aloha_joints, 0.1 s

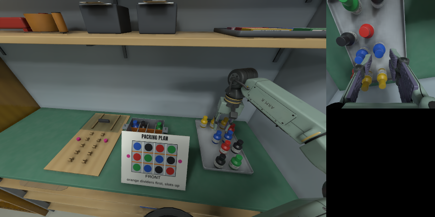R joints 79 104 -77 98 -74 100 -146, 667 -231 124, 0 0 -100, 20 98 0, 38. Torso joints 602. Base. Camera 243 9 527, 80 9 -60, 11 -99 0
[1.371, 1.814, -1.347, 1.706, -1.291, 1.752, -2.556, 0.32, 0.602, 0.000, 0.000, 0.000]

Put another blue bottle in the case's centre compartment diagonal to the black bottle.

[1.373, 1.813, -1.351, 1.702, -1.298, 1.751, -2.561, 0.32, 0.602, 0.000, 0.000, 0.000]
